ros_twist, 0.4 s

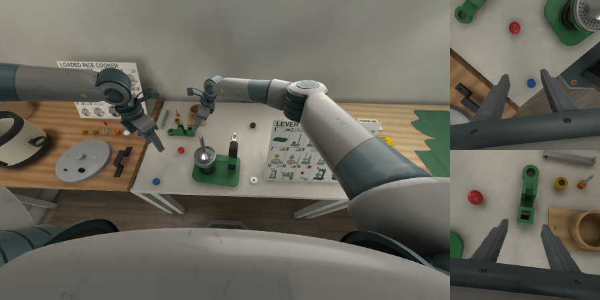R 667 185 95, 1 46 -89, 100 -2 0, 62. L 455 299 203, -1 -1 -100, -57 -82 1, 58. Base. Camera 125 5 703, 53 2 -85, 4 -100 0

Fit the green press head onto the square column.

right_twist: {linear: {x: 0.000, y: 0.051, z: -0.099}, angular: {x: 0.00, y: 0.01, z: 0.00}}
right_gripper: {position: 0.062}
left_twist: {linear: {x: 0.000, y: 0.000, z: 0.000}, angular: {x: 0.00, y: 0.00, z: 0.00}}
left_gripper: {position: 0.058}
cmd_vel: {linear: {x: 0.000, y: 0.000}, angular: {z: 0.000}}
